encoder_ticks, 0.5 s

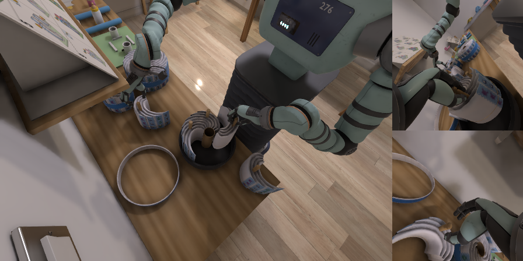R joints 44 54 -46 100 62 -82 79, 539 -250 887, -5 0 -100, 100 -7 -5, 40, tips 12 13 104, 20 66 105, 6 66 105. L joints 9 19 -22 134 75 -98 5, 326 53 918, 12 -19 -97, -33 92 -22, 4, tips 12 -30 105, 20 -45 106, 5 -48 105. Torso joints 285. Base. Camera 651 187 1424, -34 -33 -88, -78 63 6
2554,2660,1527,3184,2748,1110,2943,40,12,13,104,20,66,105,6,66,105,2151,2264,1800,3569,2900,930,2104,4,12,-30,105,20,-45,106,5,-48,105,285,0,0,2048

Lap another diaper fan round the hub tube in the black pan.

2555,2660,1527,3184,2749,1109,2943,40,13,13,104,20,66,105,6,66,105,2022,2187,1717,3545,2605,1078,2077,0,15,-40,102,18,-38,103,5,-45,103,285,0,0,2048
